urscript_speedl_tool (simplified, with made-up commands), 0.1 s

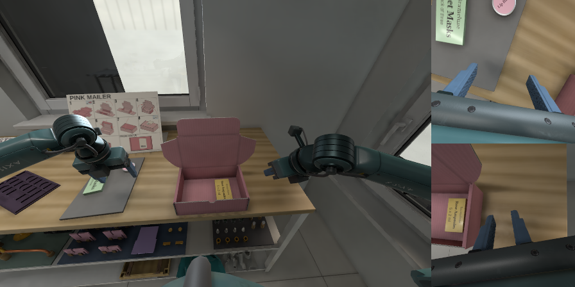R 186 345 333, -20 81 55, 95 1 33, 28. L -322 363 327, -6 96 25, 97 0 25, 84. Base. Camera 1205, 0 58 82, 100 0 0

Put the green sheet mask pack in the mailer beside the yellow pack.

right: speedl(in_tool([0.000, 0.000, 0.000, 0.00, 0.00, 0.00]), a=5)
right: rq_move(191)
left: speedl(in_tool([0.156, -0.229, 0.055, 0.06, -0.01, -0.14]), a=5)
left: rq_move(60)
set_base([0.000, 0.000, 0.00])
